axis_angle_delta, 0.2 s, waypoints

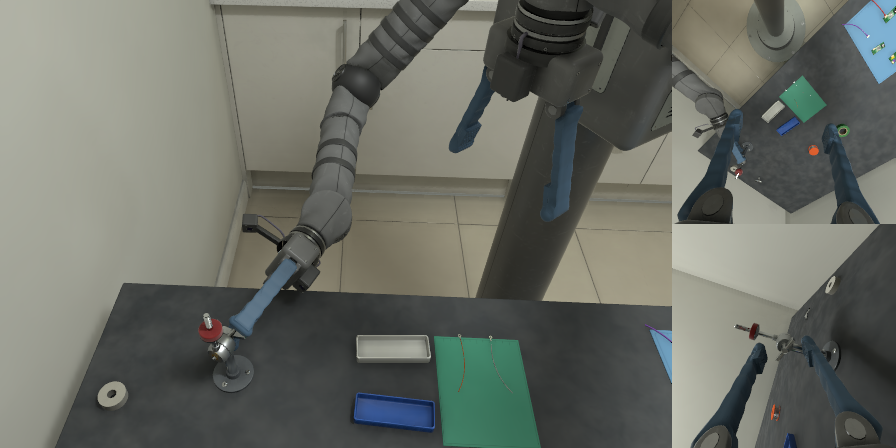R 686 58 885, 86 52 -1, 23 -40 -89, 56. L 376 177 1130, 0 0 -100, -9 100 0, 124. Camera 770 484 1522, -34 -61 -72, -87 49 0

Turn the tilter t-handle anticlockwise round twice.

right position: 0.0 0.0 0.0; rotation: 0.87 0.50 0.00 26.1; gripper: 2.4
left position: 0.0 0.0 0.0
